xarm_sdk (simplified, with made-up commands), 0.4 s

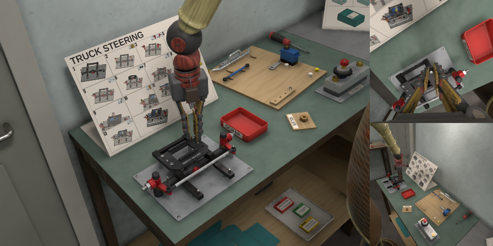R 498 341 960, 0 -1 -100, -38 -93 1, 13. Base. Camera -200 773 1621, 68 -40 -61, -55 -83 -7
arm.set_servo_cartesian([498.2, 340.6, 959.8, 179.6, 0.0, -22.1])
arm.set_gripper_position(84)
base.move(0.0, 0.0, 0.0)

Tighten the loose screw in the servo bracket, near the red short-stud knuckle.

arm.set_servo_cartesian([499.3, 344.9, 958.9, 179.9, 0.1, 13.3])
arm.set_gripper_position(52)
base.move(0.2, 0.0, 0.0)
